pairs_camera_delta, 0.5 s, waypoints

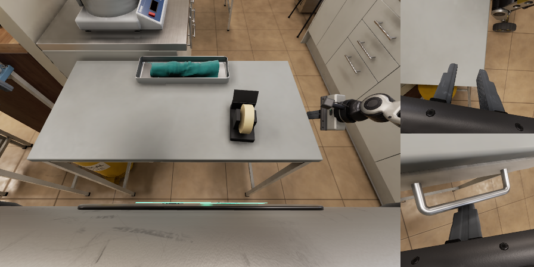R 392 -66 628, -35 0 94, 1 -100 0, 0. L -393 -76 321, 24 45 86, -17 89 -42, 30. Base. Head 0 62. Camera 1249, 0 -47 -88

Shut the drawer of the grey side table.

R: position x=-9 y=-1 z=-1 rotation rx=+0.0 ry=-0.6 rz=-0.2 grip=+1 | L: position x=-1 y=+0 z=+1 rotation rx=+0.0 ry=+0.1 rz=+0.0 | base forward=+0 left=+0 turn_left=+0.0 | head pan=+0.1 tilt=-0.1
